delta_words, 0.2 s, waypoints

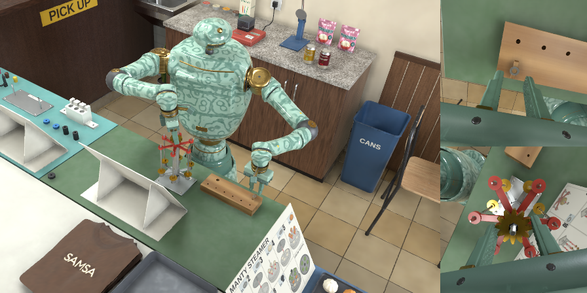R -116 1101 1390, 16 99 3, 18 0 -98, 49. L 225 1271 1277, 0 100 1, -84 0 54, 30. Base. Camera 1356, 4 63 77, 100 -6 0

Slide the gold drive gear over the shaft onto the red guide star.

R down 1 open 13 L left 2 down 22 tipaway 0 close 4 B500500500
